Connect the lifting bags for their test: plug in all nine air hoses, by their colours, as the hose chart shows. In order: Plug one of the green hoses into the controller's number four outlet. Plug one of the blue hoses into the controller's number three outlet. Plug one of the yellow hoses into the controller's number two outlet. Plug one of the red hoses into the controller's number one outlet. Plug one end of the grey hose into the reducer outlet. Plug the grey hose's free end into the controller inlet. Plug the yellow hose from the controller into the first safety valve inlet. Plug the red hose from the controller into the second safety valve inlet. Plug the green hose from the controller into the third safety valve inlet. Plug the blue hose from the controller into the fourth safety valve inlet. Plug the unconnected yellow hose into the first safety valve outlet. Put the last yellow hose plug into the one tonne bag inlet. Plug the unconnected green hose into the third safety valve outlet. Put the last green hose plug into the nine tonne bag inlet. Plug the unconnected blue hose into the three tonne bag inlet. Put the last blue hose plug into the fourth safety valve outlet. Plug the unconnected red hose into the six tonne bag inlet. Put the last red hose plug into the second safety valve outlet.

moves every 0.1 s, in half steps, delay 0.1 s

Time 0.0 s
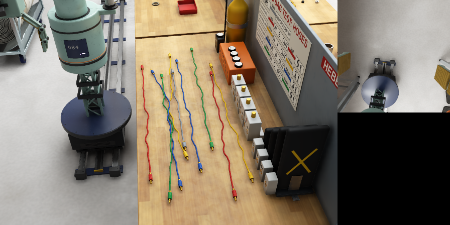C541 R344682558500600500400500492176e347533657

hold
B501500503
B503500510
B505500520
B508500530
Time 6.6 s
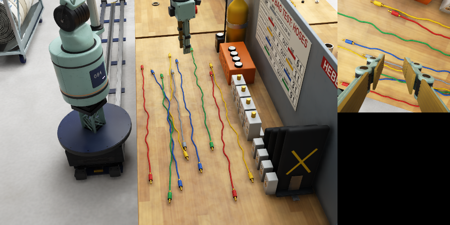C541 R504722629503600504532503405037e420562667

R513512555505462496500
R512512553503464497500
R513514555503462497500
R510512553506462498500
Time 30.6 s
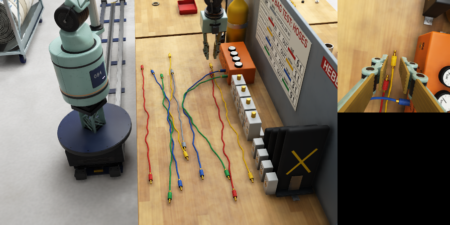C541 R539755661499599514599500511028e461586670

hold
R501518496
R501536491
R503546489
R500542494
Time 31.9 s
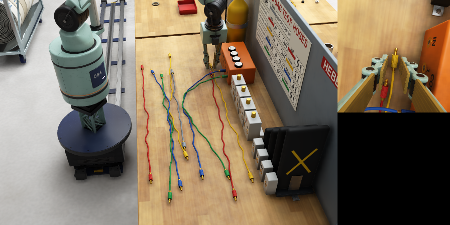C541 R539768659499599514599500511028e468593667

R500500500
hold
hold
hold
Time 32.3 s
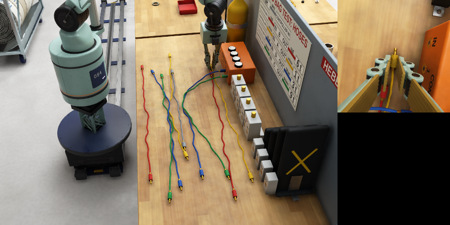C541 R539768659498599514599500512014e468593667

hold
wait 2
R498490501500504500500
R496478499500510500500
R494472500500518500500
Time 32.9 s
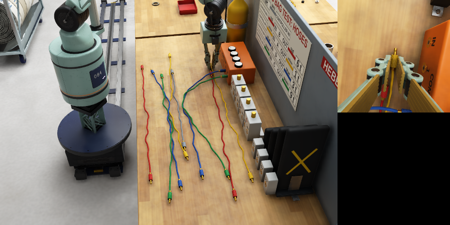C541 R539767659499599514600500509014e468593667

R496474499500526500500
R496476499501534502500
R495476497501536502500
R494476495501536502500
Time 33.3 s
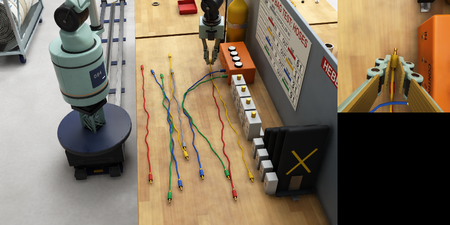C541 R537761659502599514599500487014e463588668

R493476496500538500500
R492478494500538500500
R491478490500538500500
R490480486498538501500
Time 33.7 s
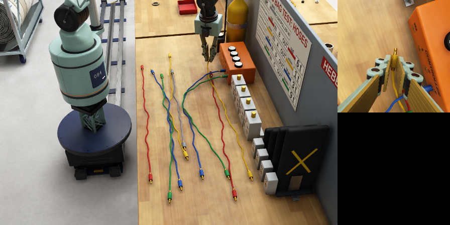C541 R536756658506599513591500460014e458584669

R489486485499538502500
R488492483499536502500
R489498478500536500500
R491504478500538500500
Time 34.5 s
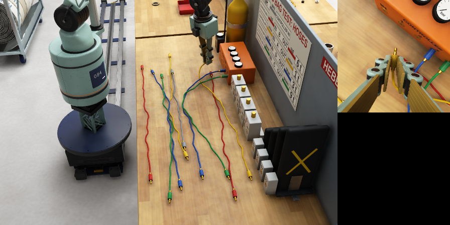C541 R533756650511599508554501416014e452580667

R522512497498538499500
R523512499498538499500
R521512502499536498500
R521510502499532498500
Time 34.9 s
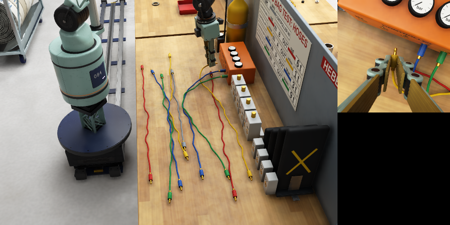C541 R538758649512599504527500404014e456583668

R521508502499528498500
R517508501500518500500
R511504501500510500500
R504502501
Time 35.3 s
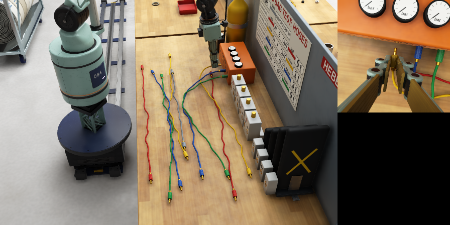C541 R542760649513599501510500400014e459585669

R500500500499502498500
hold
hold
hold
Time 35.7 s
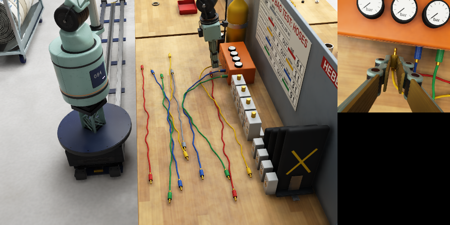C541 R542760649514599501508500400014e459585669

hold
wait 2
R509500501
R516500504
R520500502
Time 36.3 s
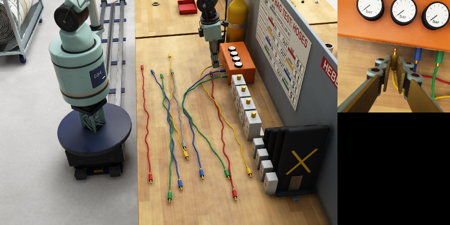C541 R544760650514599501508500400014e459585669

R521500502
R521500502
R525502505
R525502505
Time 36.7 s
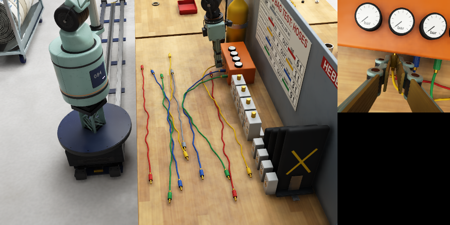C541 R548760650513599501508500400014e462587669

R526502504
R522502504
R516502504
R509502501
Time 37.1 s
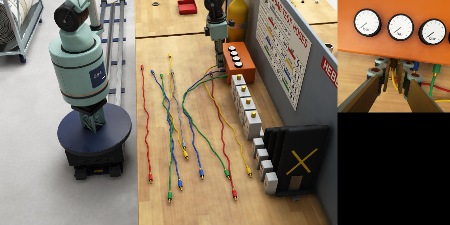C541 R549760650511599501508500400014e463589669

R501502502
R499502502
R497502503
hold
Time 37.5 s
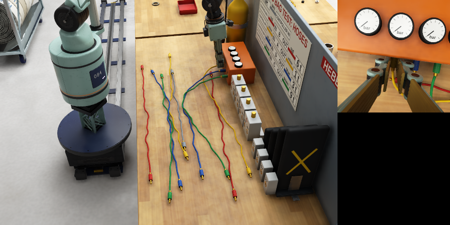C541 R549760650514599500508499400013e462588669

hold
R497500503502500501515
hold
hold
R499500502500498500500
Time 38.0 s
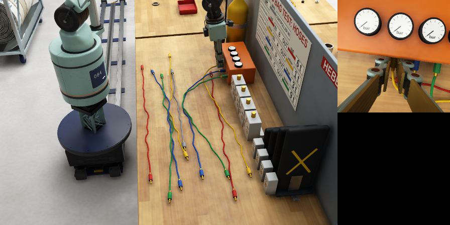C541 R549760650514599501508500400019e462588669

R500500500
hold
R498498501
R496492499
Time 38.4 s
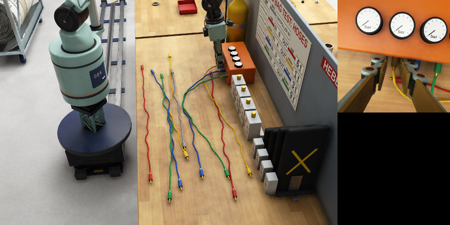C541 R549760650514599501508500400029e462587669

R494488500498494501500
R494488500499482502500
R494490500497472503500
R493490498497468503500
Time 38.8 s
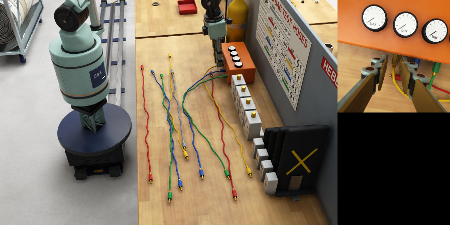C541 R547758650513599501517499402029e461586670

R492488500497466503500
R491488499495466504500
R491488499495464504500
R491488499495464504500
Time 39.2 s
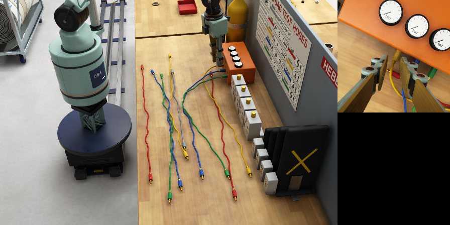C541 R545755650511599501543496410029e459585670

R490490501495466504500
R490490503495466504500
R492490500495464504500
R494490500497464503500
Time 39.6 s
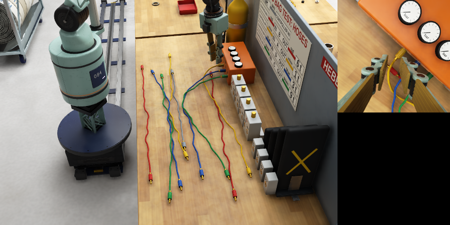C541 R544753650508600500566494425029e458584671

R495492504497466505500
R497494503495466506500
R497494505495466504500
R493494504495466504500
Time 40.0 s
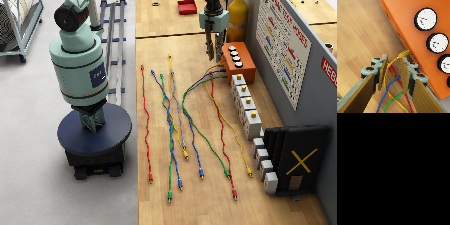C541 R542751650505600499584495445029e457583672

R491498505497466503500
R491502505497464503500
R489502505495464504500
R489504505495466504500
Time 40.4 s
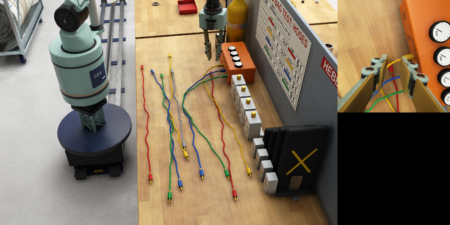C541 R541751652504600497595495470029e457582673

R489504505495466504500
R491506505497464503500
R492506507497466503500
R491506505495466504500
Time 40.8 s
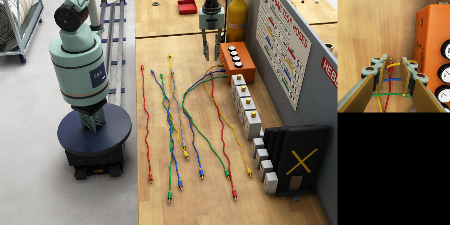C541 R538752653503600495600497497029e457582675

R492508507495466504500
R491508505497468503500
R491508505496474501500
R493506504498484501500
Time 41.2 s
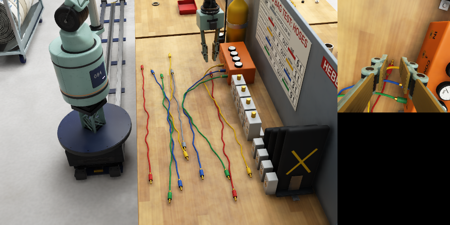C541 R536754654502600492598500522029e457582677

R495504504498492501500
hold
hold
hold
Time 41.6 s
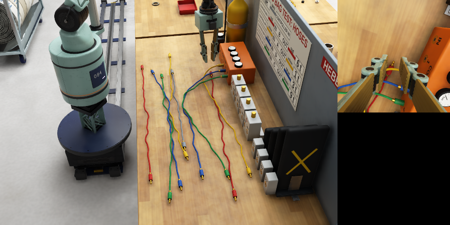C541 R535754655503600491596500528029e457582677

R501520502500502500489
R502538501
R504546499500502500500
R499540498
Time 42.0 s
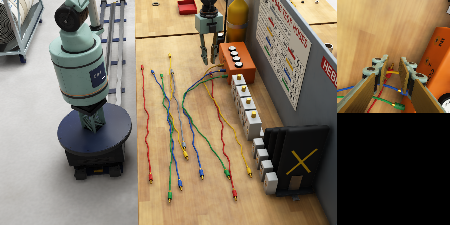C541 R536760655502600491596500527020e460584677

R500534494
R503530489
R504522486
R503514489500500500500
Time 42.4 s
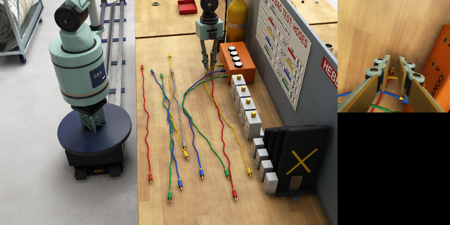C541 R536767653502600491597500526018e465588675

hold
R501502498
hold
R500500500500500500483
hold
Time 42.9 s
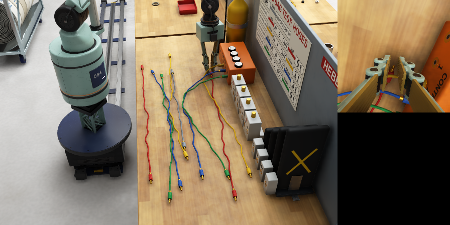C541 R537768652502600491597500526018e466590674

hold
hold
hold
hold
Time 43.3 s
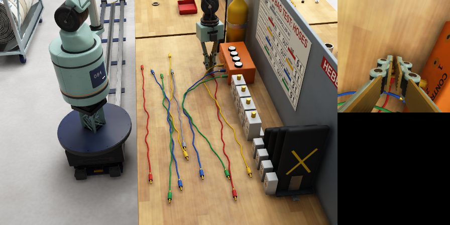C541 R536768652502600491597500526006e466590674

hold
hold
R497500511
R492498523
R490498535
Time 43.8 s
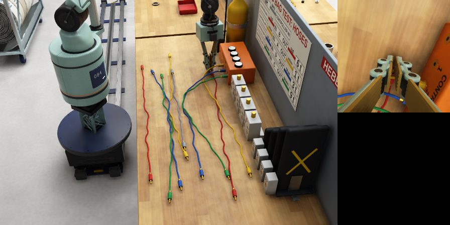C541 R536768653502600491597500526005e466589675

R489498539
R490498543
R488498543
R488500543
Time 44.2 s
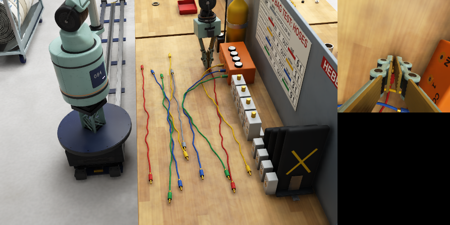C541 R534768662502600491597500526005e465588680

R489502539
R492504528
R495502518502500499522
hold
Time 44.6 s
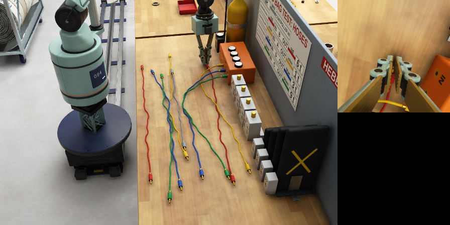C541 R532768669502600490597500526005e464587685

R499500502
hold
hold
hold
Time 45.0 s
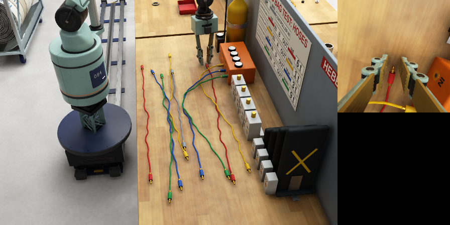C541 R532768670503600491597500526028e464586685

R500496500501500502500
R499478498507500502500
R502460493514500504500
R505450482516500505500
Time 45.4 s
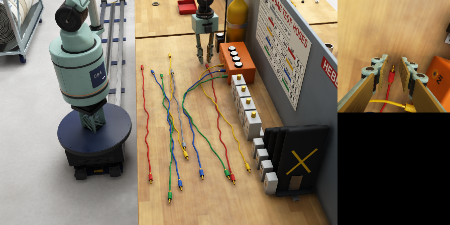C541 R531765670501600494597500526028e463585684

R510452472518500505500
R510462464518500505500
R510476465518500505500
R508488477516500504500
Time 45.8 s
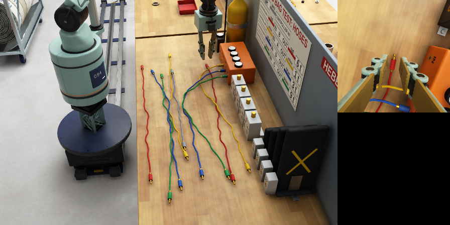C541 R533756663498600506597500526028e458583676

R504492486511500503500
R502496493
hold
R500500500500500500500
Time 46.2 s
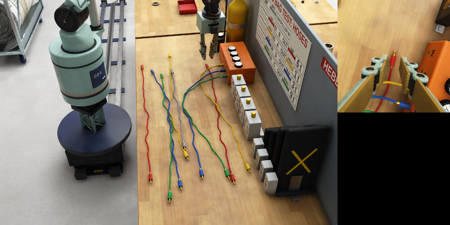C541 R534755661496599513597500526028e459585671

hold
R499504498
R498518494500504500500
R501536489500508500500
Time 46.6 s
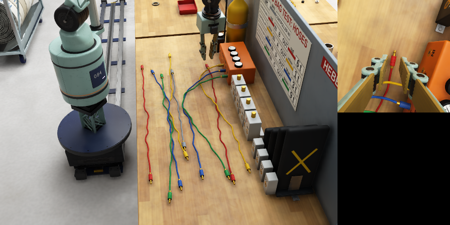C541 R534755661496599513597500526028e459585670

R501544489500508500500
R500542494500506500500
R501536496
R499530498
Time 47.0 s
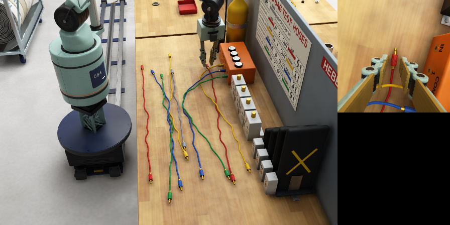C541 R534764659496599514598501521028e464589668

R500520500
R500512500
hold
hold
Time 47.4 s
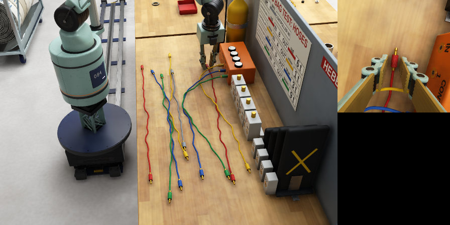C541 R534768659497599514598501521028e467592667

hold
R500500500500500500472
hold
hold
hold
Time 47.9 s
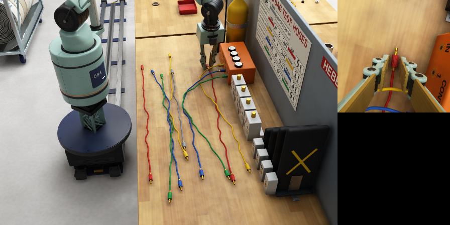C541 R534768659497599514598500521015e466592667

hold
hold
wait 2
R500492500500504500500
R500482500500508500500
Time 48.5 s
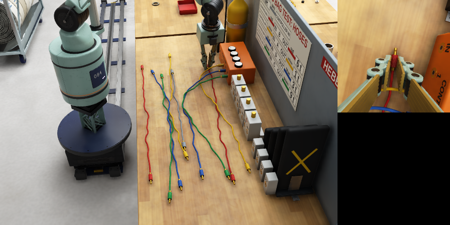C541 R534768659497599514598500520014e466592667

R500478500500518500500
R500480500500528500500
R500482500500532500500
R500480500500534500500
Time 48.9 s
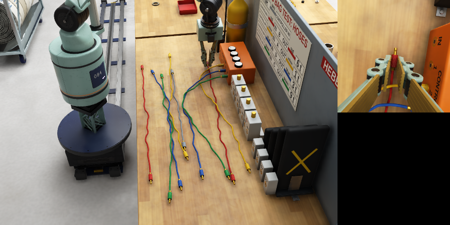C541 R534764659499599514600500504014e463589667

R501480502500536500500
R501478502500536500500
R498480501500536500500
R498480501500536500500
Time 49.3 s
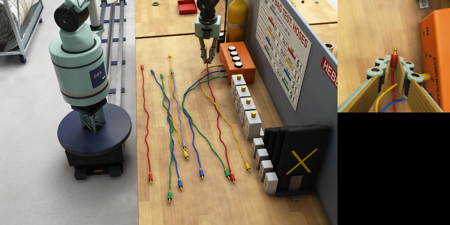C541 R534759659503599513597500477014e459585668

R496480501500536500500
R494480502501536502500
R493482504501536502500
R491484505500536500500
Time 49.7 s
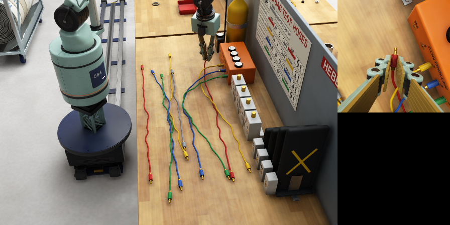C541 R533755659507599512587500450014e455582670

R490494507500536500500
R490504507500536500500
R500512506500536500500
R508512506498536501500
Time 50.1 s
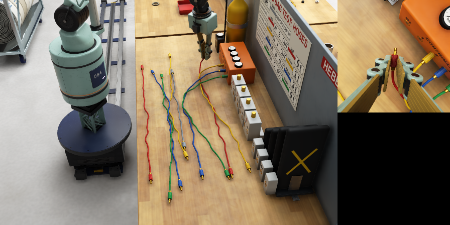C541 R531755661510599510570500428014e452579672

R516512505498536501500
R518510503500538500500
R518508503500538500500
R518508503500536500500
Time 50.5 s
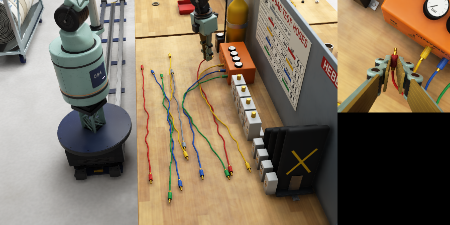C541 R535757661512599506546500411014e454580673

R518508503500536500500
R517510501499536498500
R517510501499532498500
R517508501499526498500
